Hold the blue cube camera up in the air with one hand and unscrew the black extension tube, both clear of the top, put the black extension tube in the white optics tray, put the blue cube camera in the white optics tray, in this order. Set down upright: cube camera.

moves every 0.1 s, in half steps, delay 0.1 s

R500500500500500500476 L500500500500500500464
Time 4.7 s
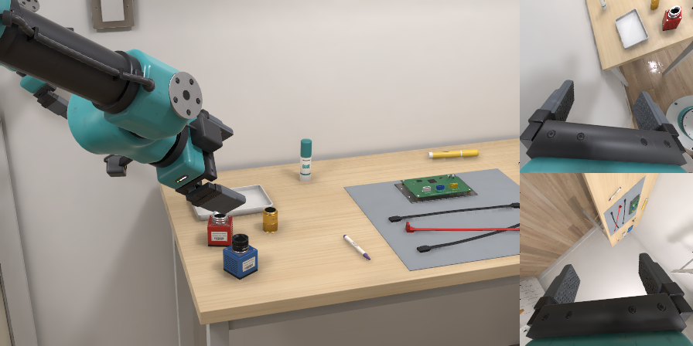C525 R489601474561561551483446583094 L411622607569567526488546412094

R500500500483484486500 L517504494501508502500
R500500500458458464500 L544510485500518504500
R501500502443442451500 L564514476499526507500
R500500500438438449500 L569516469501532508500
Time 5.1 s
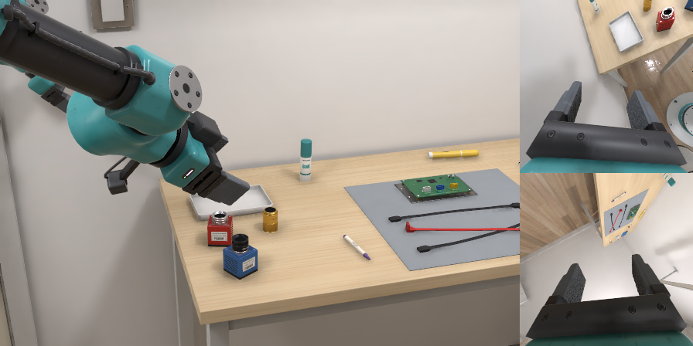C525 R489601474561560551458469586071 L417624605570569519479545413068

R500500500438438449500 L570518466501532508500
R500500500440438448500 L570518464500532509500
R500508496442442454500 L570520460500534511500
R497530488452460471500 L571522457503534512500
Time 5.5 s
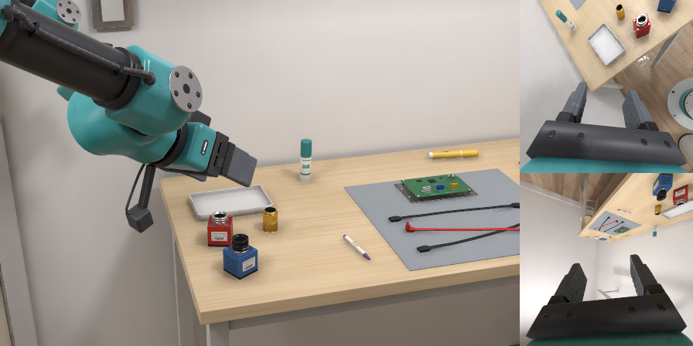C525 R489601474561560551423529557070 L433628597567574503455543422058

R495550480462476489500 L570522455503534512500
R494556476465482496500 L566524453503534512500
R495556474467484495500 L563526450506532513500
R498552472467484495500 L561526451507532515500
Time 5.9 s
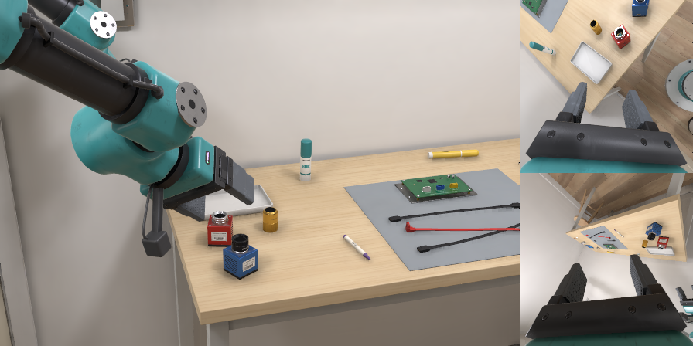C525 R488612470558569544418550530070 L448633587559580488433540438058

R502548471467484495500 L559526450507532515500
R501546469466486493500 L558528448507532515500
R503544468467484491500 L555528447507532515500
R508538468467484491500 L552528446509532516500
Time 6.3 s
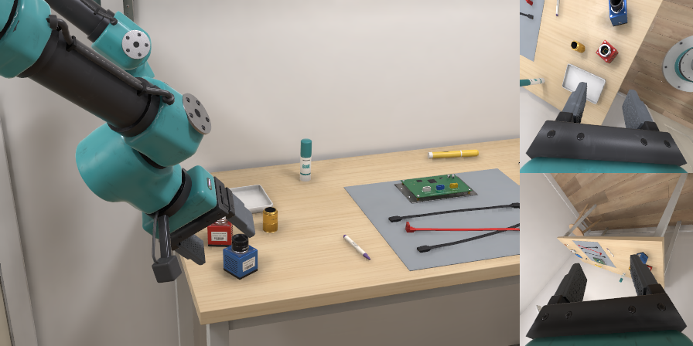C525 R489622463557575533419559506070 L461639576545587480416534458058

R509538467467484491500 L550530445511530515500
R510534469467482491500 L547530444511530515500
R513530470467482491500 L549530443512530517500
R516528471469482490500 L547530444514530516500
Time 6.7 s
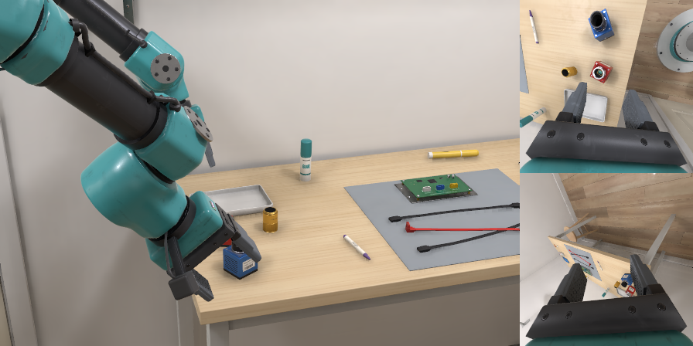C525 R491630456559578522425563480070 L472645564529593478405526482058

R517524470470482487500 L544530443515530515500
R519520474470482487500 L541530444515528515500
R522518477469482485500 L542530442518528516500
R523516479471482484500 L540528443520526515500
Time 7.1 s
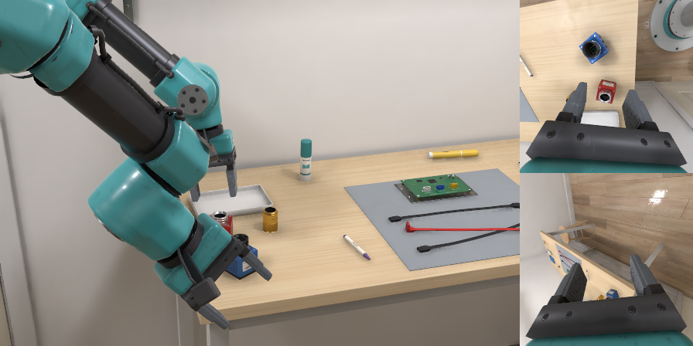C525 R495635450564576513435562456070 L481652552513598485401514506058

R524514480472480486500 L538528443519526513500
R526510484471480484500 L535526447518524512500
R526508489475480483500 L527520457516518511500
R528506494475478483500 L514510476507510506500
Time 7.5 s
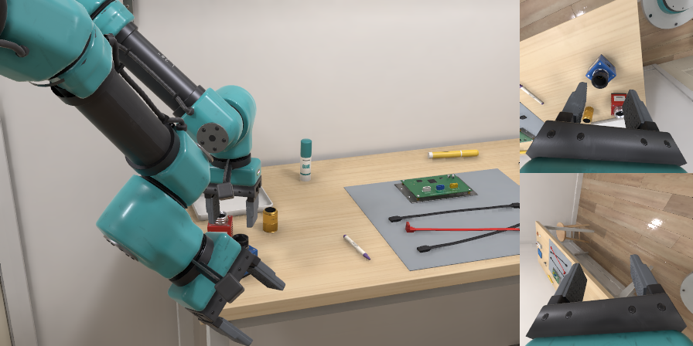C525 R501638446571570507451557434070 L489657540502600498403502525058

R529504496474478481500 L506504493
R529502500476478480500 L500500500500500500500
R528500505478476481500
R527500512480476480500
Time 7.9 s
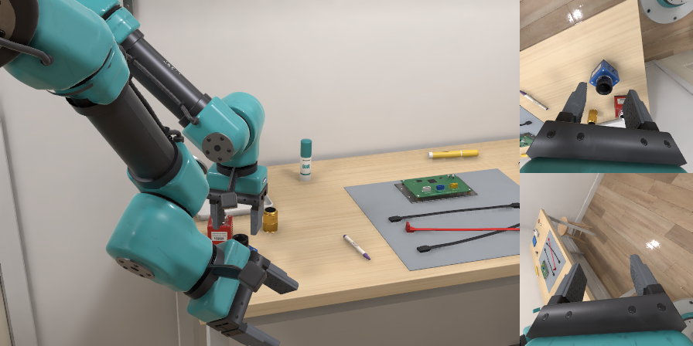C525 R507638446579561508471549418070 L491658538500600500404500528058

R526498515479476479500
R526498519479474479500
R524496524482474480500
R522496530486474478500
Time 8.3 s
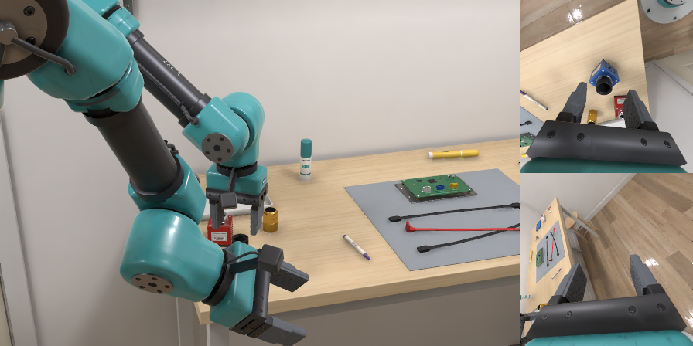C525 R513638450585550516495538408070 L491658538500600500404500528058

R519494533486474478500
R515494537487472480500
R511494534489476481500
R506498519495486489500
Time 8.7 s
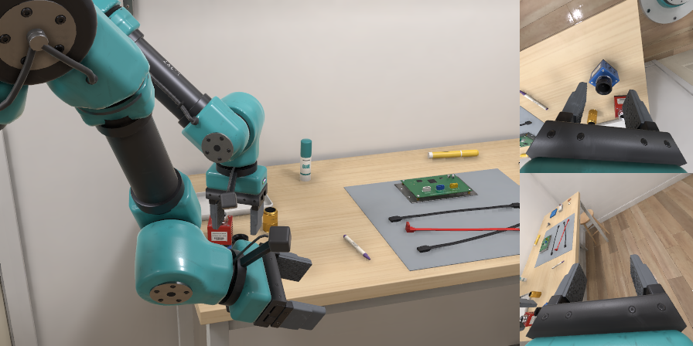C525 R517636457588538529519527406070 L491658538500600500404500528058

hold
hold
R500500500
R501498506498496496500 L501504502
